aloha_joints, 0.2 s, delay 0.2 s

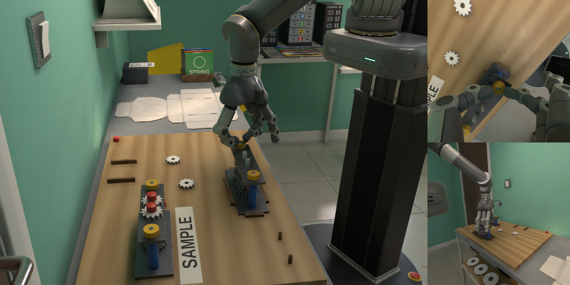R joints -52 59 -61 125 61 59 95, 484 -4 116, 0 0 -100, -99 -15 0, 18, tips 0 -22 158, 30 95 176, 0 19 161, -30 95 176. Torso joints 847. Base. Camera 1016 761 555, -46 -78 -43, -86 51 0
[-0.906, 1.034, -1.071, 2.189, 1.065, 1.034, 1.653, 0.12, 0.000, -0.022, 0.158, 0.030, 0.095, 0.176, 0.000, 0.019, 0.161, -0.030, 0.095, 0.176, 0.847, 0.000, 0.000, 0.000]

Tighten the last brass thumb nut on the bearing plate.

[-0.865, 0.984, -1.017, 2.188, 1.047, 0.962, 1.310, 0.17, 0.000, -0.026, 0.158, 0.030, 0.095, 0.176, 0.000, 0.023, 0.161, -0.030, 0.095, 0.176, 0.848, 0.000, 0.000, 0.000]
